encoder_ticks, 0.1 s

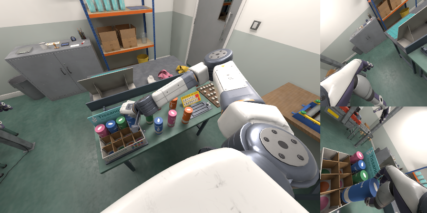R joints 90 44 -114 124 24 -52 63, 507 -86 238, 30 -8 -95, 72 68 16, 36, tips 15 11 124, 15 79 126, 6 45 63, -10 42 56, -22 42 51. L joints 85 51 -78 68 -107 61 -162, 713 396 350, 0 0 -100, -100 0 0, 96, tips 15 12 123, 21 -106 124, 4 -106 125, -13 -107 122, -28 -104 102. Torso joints 829. Base. Camera 116 -42 737, 55 -35 -76, -53 -85 0
3075,2544,750,3462,2320,1456,2762,36,15,11,124,15,79,126,6,45,63,-10,42,56,-22,42,51,3011,2633,1163,2821,830,2739,206,96,15,12,123,21,-106,124,4,-106,125,-13,-107,122,-28,-104,102,829,0,0,2048

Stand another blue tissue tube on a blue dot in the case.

3064,2538,736,3447,2297,1472,2772,21,16,23,124,16,67,124,6,45,63,-10,42,56,-21,42,51,3014,2632,1164,2820,831,2742,205,96,15,12,123,21,-106,124,4,-106,125,-13,-107,122,-28,-104,102,826,0,0,2048
